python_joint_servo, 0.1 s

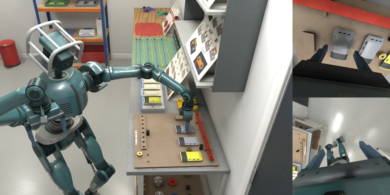R joints 150 58 -111 100 -53 115 -118, 349 -305 402, 0 1 -100, -30 -95 -1, 110. L joints 94 49 -111 55 -77 78 43, 562 444 59, -1 0 -100, 62 -78 0, 82. Torso joints 394. Base. Camera 1092 -704 1094, -48 67 -56, 81 59 1
right.servo_j([2.626, 1.009, -1.942, 1.742, -0.928, 1.999, -2.067])
right.gripper.move(0.110)
left.servo_j([1.647, 0.851, -1.935, 0.968, -1.350, 1.355, 0.752])
left.gripper.move(0.082)
torso.move(0.394)
base.move(0.000, 0.000, 0.000)

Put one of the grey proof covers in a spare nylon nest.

left.servo_j([1.648, 0.853, -1.935, 0.970, -1.350, 1.354, 0.755])
left.gripper.move(0.079)
